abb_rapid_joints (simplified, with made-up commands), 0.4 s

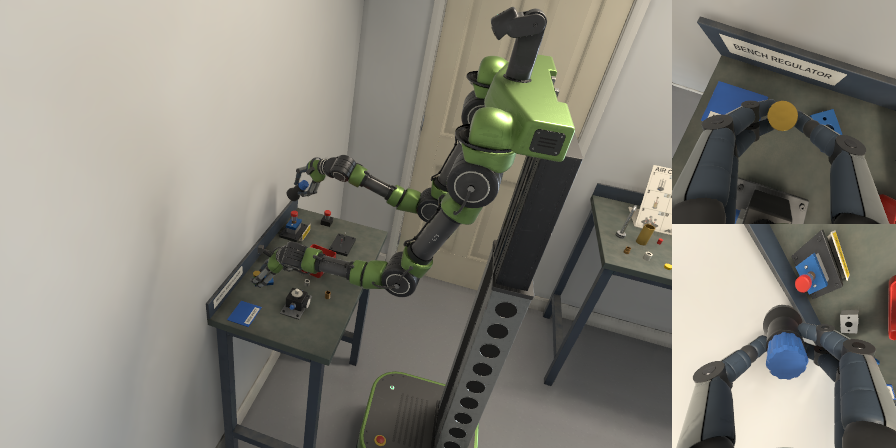R joints 0 7 102 -32 -42 -133, 676 -267 1103, 56 -5 -83, -71 50 -50, 28, tips 0 -24 144, 12 23 146, -12 21 145. L joints -7 13 73 41 -47 74, 687 123 952, 61 11 -79, 18 -98 0, 14, tips 0 16 144, 12 -16 146, -12 -16 146. Torso joints 809. Base. Camera 173 1297 2094, 18 -80 -57, -96 -27 9
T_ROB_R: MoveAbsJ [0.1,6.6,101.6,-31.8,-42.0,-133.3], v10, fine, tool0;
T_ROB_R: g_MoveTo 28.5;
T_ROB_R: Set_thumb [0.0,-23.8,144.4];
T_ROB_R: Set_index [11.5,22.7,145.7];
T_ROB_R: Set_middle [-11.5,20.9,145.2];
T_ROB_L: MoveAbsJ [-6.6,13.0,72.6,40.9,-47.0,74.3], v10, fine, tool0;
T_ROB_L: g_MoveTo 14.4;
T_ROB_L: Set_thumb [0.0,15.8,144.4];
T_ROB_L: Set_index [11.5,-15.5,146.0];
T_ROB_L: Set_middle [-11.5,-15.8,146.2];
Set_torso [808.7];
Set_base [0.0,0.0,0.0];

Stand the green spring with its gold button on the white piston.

T_ROB_R: g_MoveTo 14.0;
T_ROB_R: Set_thumb [0.0,8.8,128.7];
T_ROB_R: Set_index [11.5,-3.8,135.3];
T_ROB_R: Set_middle [-11.5,-3.6,134.9];
T_ROB_L: MoveAbsJ [-9.0,2.2,93.3,33.1,-55.4,87.0], v300, fine, tool0;
T_ROB_L: g_MoveTo 0.0;
T_ROB_L: Set_thumb [0.0,6.6,140.7];
T_ROB_L: Set_index [11.5,-6.9,143.2];
T_ROB_L: Set_middle [-11.5,-7.1,143.0];
Set_base [-0.2,0.1,0.0];
